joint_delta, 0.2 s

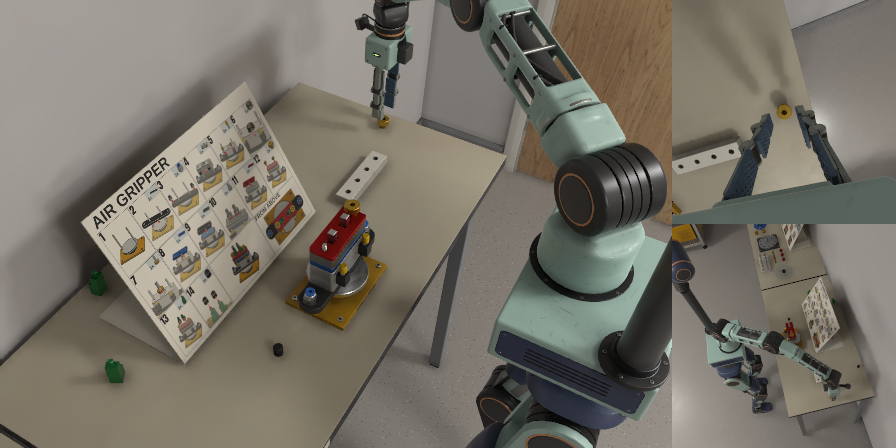R joints 37 69 -1 51 1 60 -35, 556 -411 64, 0 0 -100, -6 -100 0, 40. Torso joints 435. Base. Camera -3 801 1054, 34 -61 -72, -87 -50 1

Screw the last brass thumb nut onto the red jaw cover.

R500513500491500496500500 B500500500
